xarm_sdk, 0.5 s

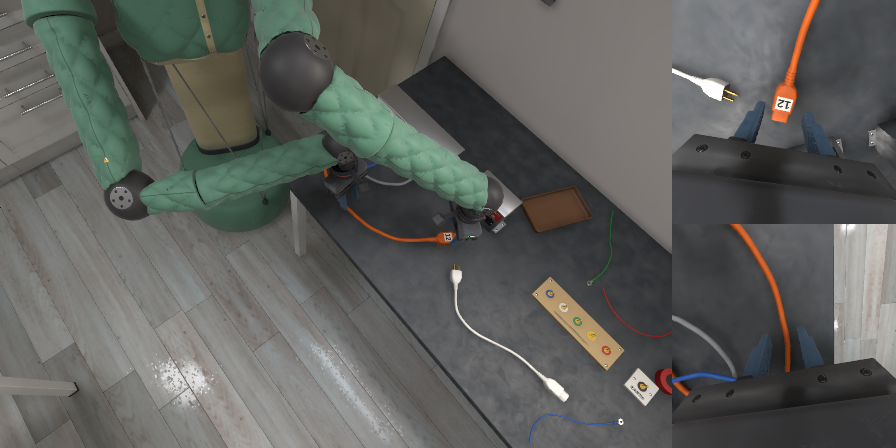R 613 323 63, 22 13 -97, 50 -87 0, 36. L 772 566 66, 0 1 -100, -98 18 0, 52. Base. Camera 1079 91 1053, -37 16 -91, 26 96 6
right.set_servo_cartesian([612.8, 322.8, 63.5, -179.8, -14.7, 29.7])
right.set_gripper_position(277)
left.set_servo_cartesian([772.1, 566.3, 66.0, 179.9, 0.4, -100.4])
left.set_gripper_position(401)
base.move(0.0, 0.0, 0.0)

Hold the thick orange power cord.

right.set_servo_cartesian([620.3, 328.8, 25.4, -179.8, -14.7, 29.8])
left.set_servo_cartesian([771.4, 565.6, 26.0, 179.8, 0.3, -101.1])
